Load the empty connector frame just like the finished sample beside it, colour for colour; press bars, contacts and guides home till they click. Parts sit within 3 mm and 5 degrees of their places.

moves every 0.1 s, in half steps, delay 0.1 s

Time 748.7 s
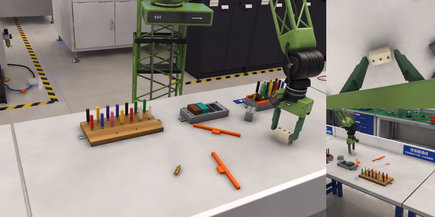C527 R611640483500600500436500577069e578490552

R498502500500500500460
R500502500500500500460
R500502500500500500490
R500502500500500500490
R500502500500500500490
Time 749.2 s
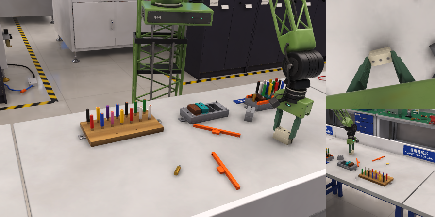C527 R611640483500600500435500576051e578490552

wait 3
R498486502
R495468506
R477446518500504500500
R457438534500506500500
R432456554500508500500
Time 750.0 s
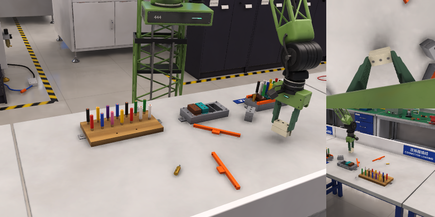C527 R606630487500600500437500578051e575479556

R413482569500510500500
R404496578502512500500
R398498583502514500500
R398500583502514500500
R400500580502512502500
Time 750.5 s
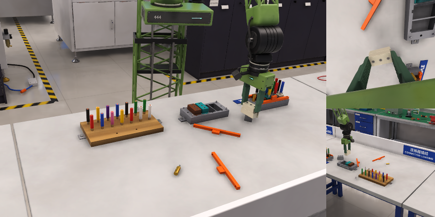C527 R580628508501600500447501584051e561463559

R404500576500512502500
R413502569500510500500
R438510551502508500500
R460518531
R483518515
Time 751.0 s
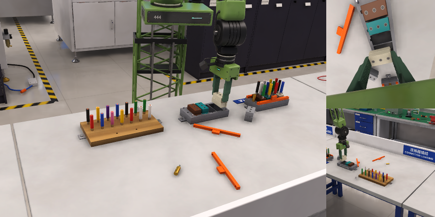C527 R560630523501600500454500589051e549457559

R494514504
hold
R500502498500502500500
hold
hold
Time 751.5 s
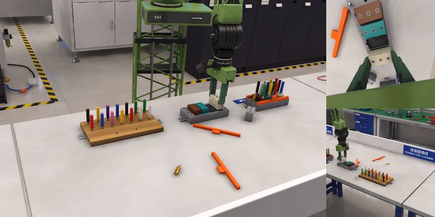C527 R559632524500600500454500589051e549458558

hold
R500502502
R500504500
R500508500
R500510500
R500510500
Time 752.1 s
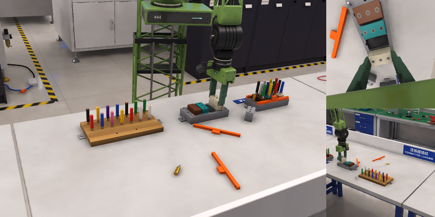C527 R559633524500600500454500589051e549459557

R500512500
R500512500
R500510500
R500510500
R500510500
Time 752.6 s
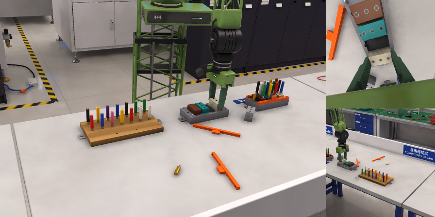C527 R559636524500600500454500589051e550462556

R500510500
R500508500
R500506500
hold
hold
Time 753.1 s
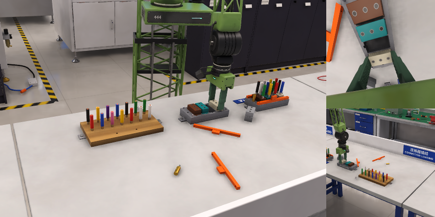C527 R559638524500600500454500589051e550464555

R500502500500500500511
hold
hold
hold
R500492500
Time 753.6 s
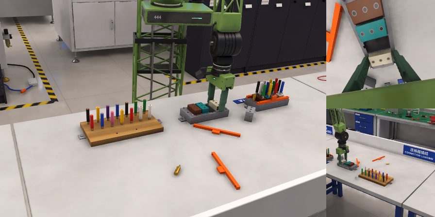C527 R559638524500600500454500589062e550464555

R502480500
R512468499500508500500
R528464496500522500500
R548472492500538500507
R569486488500554500500
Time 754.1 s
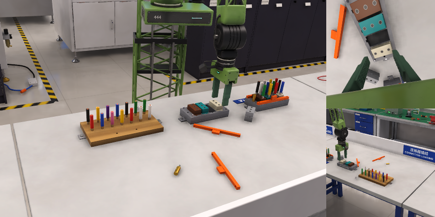C527 R563631523500600500465500594062e551459558

R583496483500564500500
R587500485500566500500
R583500485500564500500
R571502488500556500500
R553504492500542500500
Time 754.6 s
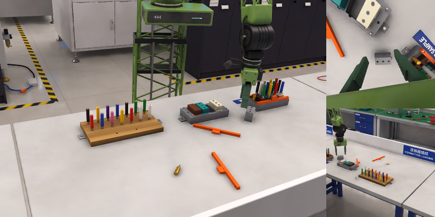C527 R587630519500600500527500596069e568462563

R530508496500524500500
R514510497500510498500
R504510498
R500508500
hold
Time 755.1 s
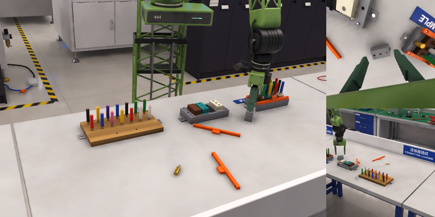C527 R591633519500600500538500592069e571464562

hold
hold
R500504500
R500508500
R500516500
R498522498
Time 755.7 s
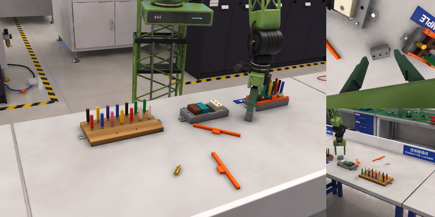C527 R591634519500600500538500592069e571465562

R498526498
R500522500
R502514502
R500510500500500500460
R500506500500500500460
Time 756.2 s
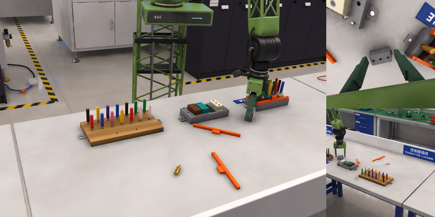C527 R591639519500600500538500592069e572470560

R500502500500500500460
R500500500498500500460
R500500500500500500490
R500500500500500500490
R500500500500500500490
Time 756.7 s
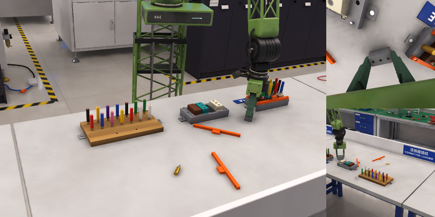C527 R591640519500600500538500592051e572470559

R500500500
hold
hold
R500486500500498500500
R498468500500494500500
R494442500500482500500
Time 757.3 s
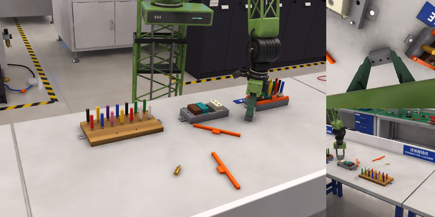C527 R591639518500600500538500593051e572469560

R488428501500468500500
R482446501500452500500
R478476500500436500500
R476496500500428502500
R474498502500426502500
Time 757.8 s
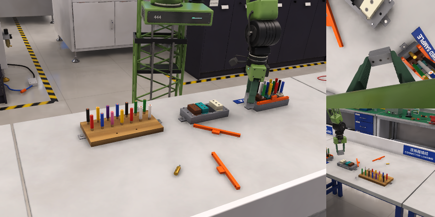C527 R587626519501600500501500600051e567458564

R474498502500424500500
R474502500500424500500
R474500502500424500500
R476498502500424500500
R474500500500424500500
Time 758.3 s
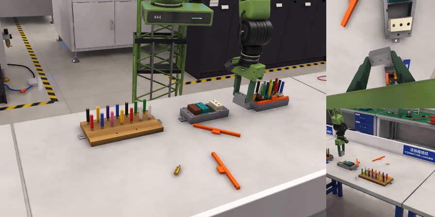C527 R580626519500600500429500571051e562457563

R474500500500424500500
R474500502500424500500
R474500502500424500500
R474500502500424500500
R474500502500424500500
